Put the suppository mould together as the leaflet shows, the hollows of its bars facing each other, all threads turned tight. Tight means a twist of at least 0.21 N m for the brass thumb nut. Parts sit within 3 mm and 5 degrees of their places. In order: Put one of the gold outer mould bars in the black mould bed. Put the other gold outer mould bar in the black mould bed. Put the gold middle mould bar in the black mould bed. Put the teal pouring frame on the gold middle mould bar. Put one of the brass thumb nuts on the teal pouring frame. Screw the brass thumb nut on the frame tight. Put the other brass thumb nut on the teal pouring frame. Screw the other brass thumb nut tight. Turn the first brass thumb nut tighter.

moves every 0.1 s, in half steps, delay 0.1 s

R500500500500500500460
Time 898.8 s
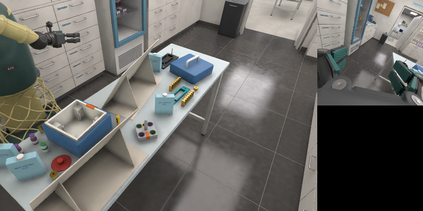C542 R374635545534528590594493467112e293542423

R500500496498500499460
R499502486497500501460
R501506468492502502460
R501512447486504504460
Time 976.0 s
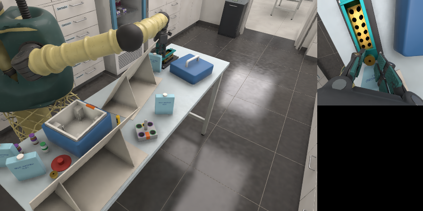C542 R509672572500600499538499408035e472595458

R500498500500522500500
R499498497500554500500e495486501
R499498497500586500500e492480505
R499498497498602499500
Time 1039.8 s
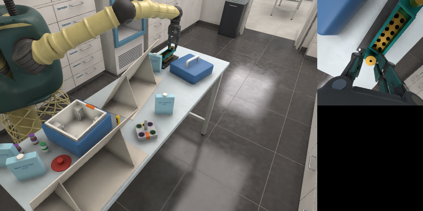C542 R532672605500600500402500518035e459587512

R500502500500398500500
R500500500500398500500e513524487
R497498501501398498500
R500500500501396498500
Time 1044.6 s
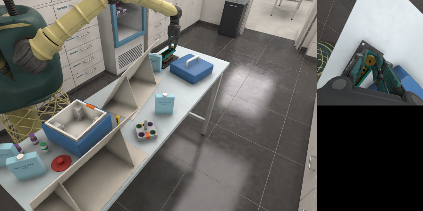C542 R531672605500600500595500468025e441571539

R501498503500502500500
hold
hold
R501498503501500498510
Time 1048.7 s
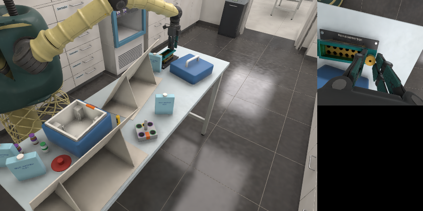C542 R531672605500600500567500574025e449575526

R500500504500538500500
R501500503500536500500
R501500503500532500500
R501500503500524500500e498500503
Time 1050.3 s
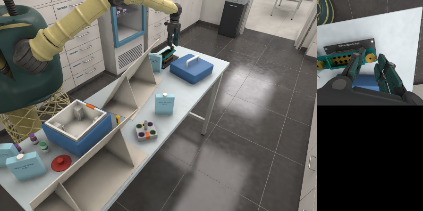C542 R531666604501600500586499551036e445571529

R469476454499470502500
R460490439499466502500e492454428
R453502430500464500500e491456418
R448510423500462500500e488458414
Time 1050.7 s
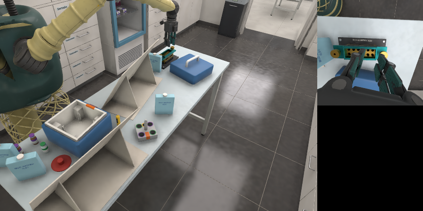C542 R524662593501600500573500568036e443562518

R443516420499464502500e488462414
R448516427499472502500
R456516437499480502500
R470510457499488502500
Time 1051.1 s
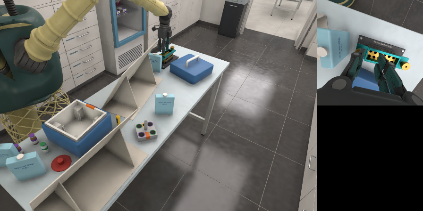C542 R512666577501600500555499584036e440553500

R483506474499488502500
R493502489499458502500
R498502496500420500500e528528454
R500502500500402500500
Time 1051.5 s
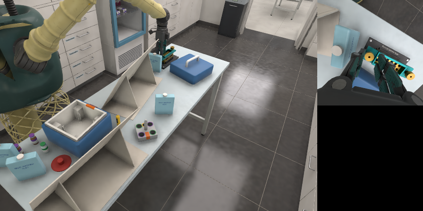C542 R509667572500600500532500595036e439551492

R501500498500400500500e533540452
R499498502498400499500
R499500502498400499500e529540459
R500500500500398500500
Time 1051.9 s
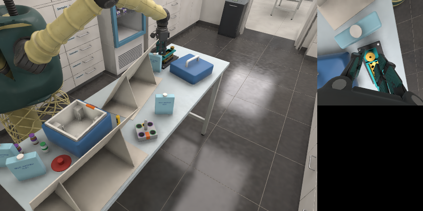C542 R509667572501600500458501591036e446559482

R501502498500400500500
R498500499500398500500e523538469
R496498502500398500500
R499500502500398500500e522540471
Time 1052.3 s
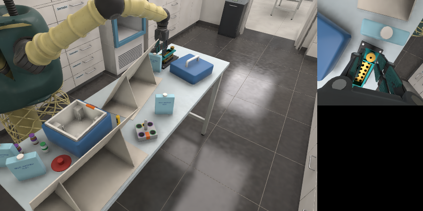C542 R509667572500600500407500536036e451568474

R500500500500400500500
R500500500500402500500
R499498502500398500500e517534480
R498500499500400500500
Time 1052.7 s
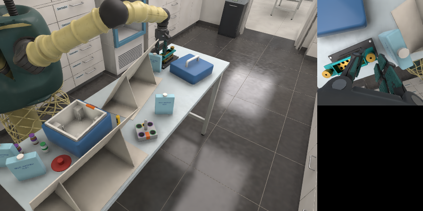C542 R509667572500600500407500462036e455575469

R501502498500400500500
R500502500500400500500e513532487
R499498502500398500500
R498500499500400500500e513530487
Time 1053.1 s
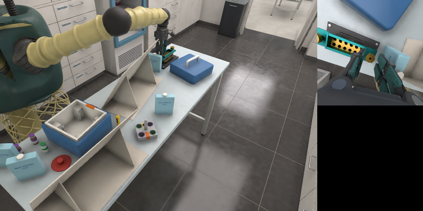C542 R509667572500600499460499409036e459582466

R499500502500400500500
R499500502500400500500e511528490
R499500502500408500500
R498502499500442500500
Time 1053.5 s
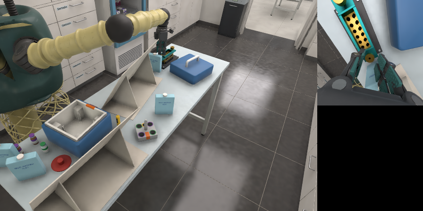C542 R509667572500600499532499405036e461588464

R500504500500478500500
R499502502
R499502502
hold
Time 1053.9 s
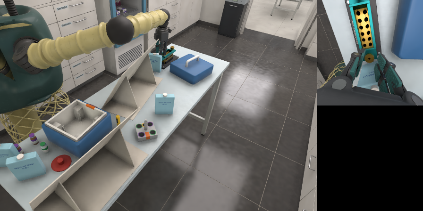C542 R509668572500600499549499413036e462590463

hold
hold
R497504501
R495512501
R495518501
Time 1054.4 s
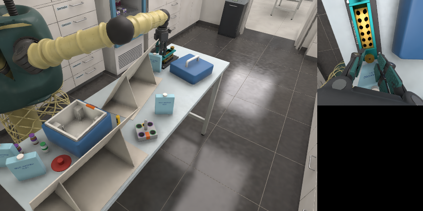C542 R509668572500600499549499413036e462590463

R497518501
R500514500
R500510500
R499506502
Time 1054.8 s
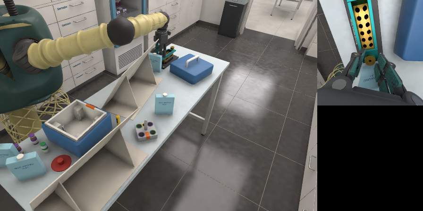C542 R509672572500600499549499413036e462591463

hold
hold
hold
R500500500500508500464e502506497
R500500500500522500500
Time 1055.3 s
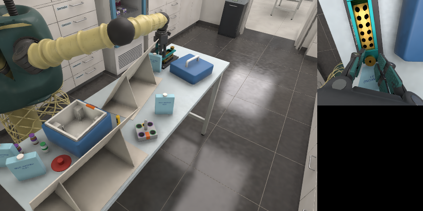C542 R509672572500600499549499413036e462591463

R500500500500554500500
R499498502500586500500e493480508
R499498502500602500500
R499498502500606500500e489474510
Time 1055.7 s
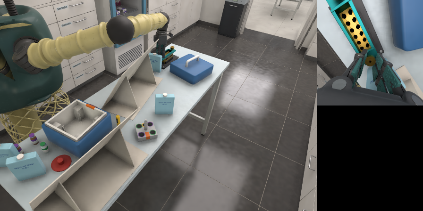C542 R509673572500600499513499401025e462590464

R499498502500606500500
R499498502500604500500e488472512
R499498502500604500500
R499498502500604500500e488468516
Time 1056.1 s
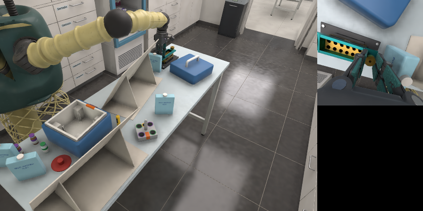C542 R509673572500600500438500421025e459584466

R499498502500604500500
R499498502499606502500e485468521
R499498502499606502500
R499498502499606502500e483466525
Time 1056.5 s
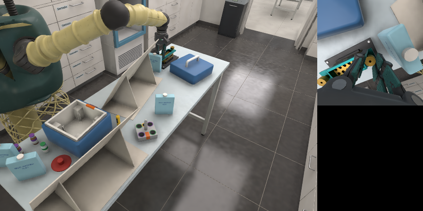C542 R509673572500600500401500487025e456576470

R498498503499604502500
R498498503500606500500e481464528
R498498503500606500500
R498498503500604500500
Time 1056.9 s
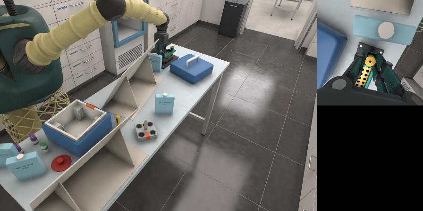C542 R509673572500600500421500561025e452569476

R498498503500604500500e475462539
R498498503500606500500
R498498503500606500500e472464546
R500498504500606500500
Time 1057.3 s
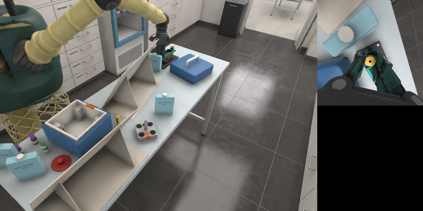C542 R509673572501600500487500599025e447560484

R500498504500606500500
R500498504500602500500e468466553
R496498507500578500500
R499498506500552500500
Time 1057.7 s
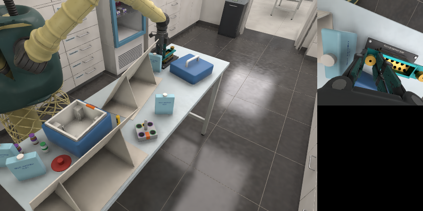C542 R509673571500600499560501580026e440553495

R500498504502540501500
R500498504503538499500
R497498505501534498500
R499498506500524500500
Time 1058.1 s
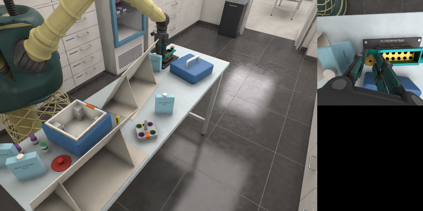C542 R509673571500600500582500557025e437550500

R500498504500514500500
hold
hold
R500498504501518498500e496498502
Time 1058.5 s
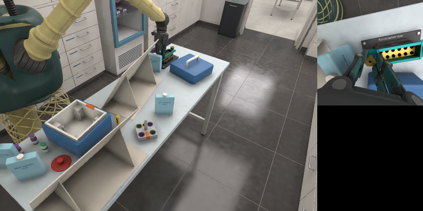C542 R509673572500600499588500548025e436549503

R500498504501532498500
R500498504500536500500
R499498506500534500500
R500498504500530500500
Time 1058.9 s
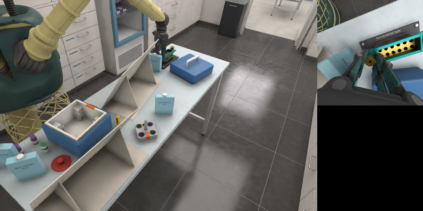C542 R509673571500600499595500531025e434548505

R500498504503526499500
R500498504503518499500
hold
R499498506500504500500
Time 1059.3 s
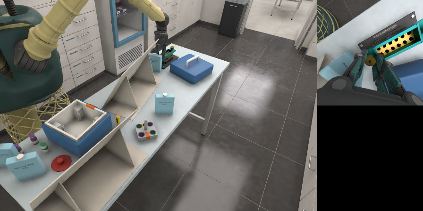C542 R509673571500600499599500515025e432547508

hold
hold
R499498506500516500500
R499498506500532500500
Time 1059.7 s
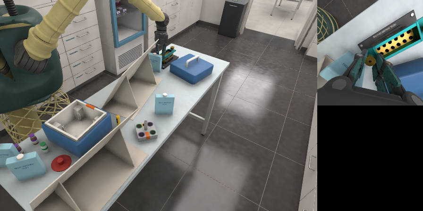C542 R509673571500600499599500513025e432547509

R499498506500536500500e489496519
R500498504501534498500
R498498503503530499500
R498498503500524500500
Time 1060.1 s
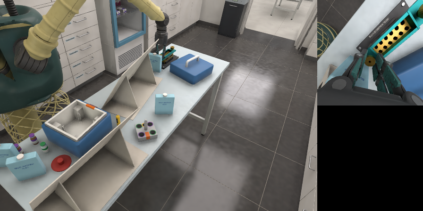C542 R509673571501600499599499488025e430546513

R499498506500514500500
hold
hold
R500498504502516501500
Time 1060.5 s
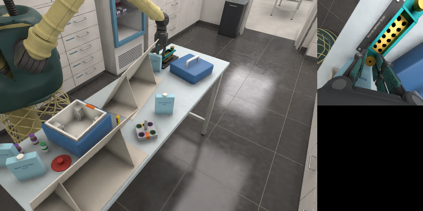C542 R509673571500600499598499479024e428546515

R500498504502532501500
R499500506501538498500
R499500506501536498500
R499500506500534500500e489498522
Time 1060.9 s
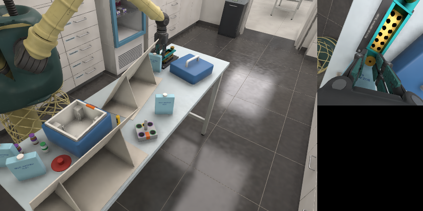C542 R509673571500600499592500461025e427545518

R500500504500526500500
R498500503500516500500
hold
hold
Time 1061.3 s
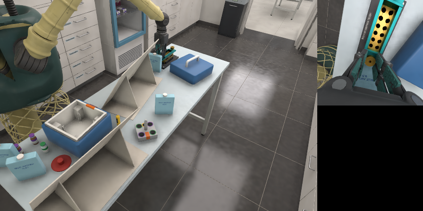C542 R509673571500600499585499447025e425545522

R500500504500500500510
hold
R498500503
hold
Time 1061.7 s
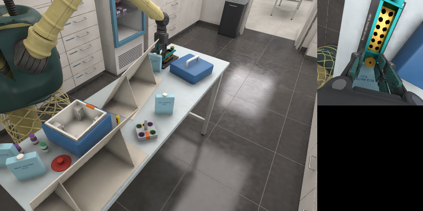C542 R509673572500600499585499447035e425545522

R498500499
R498500499500494500500
R500500500500480500500
R500500500500454500500e519502465
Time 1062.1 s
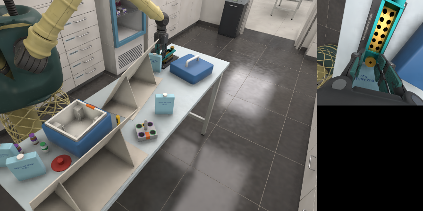C542 R509673572500600499587499450035e425545522

R500500500500430500500
R498500499500420500500
R500500500500418500500e530512441
R499498502500416500500
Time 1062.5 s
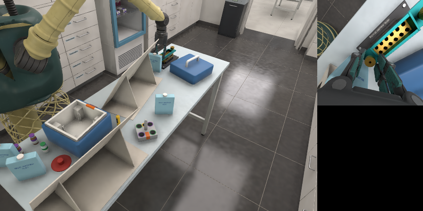C542 R508673572500600499600500500035e430546514

R500498500502416501500
R500500500502418501500e531520444
R500500500500424500500
R500500500500452500500
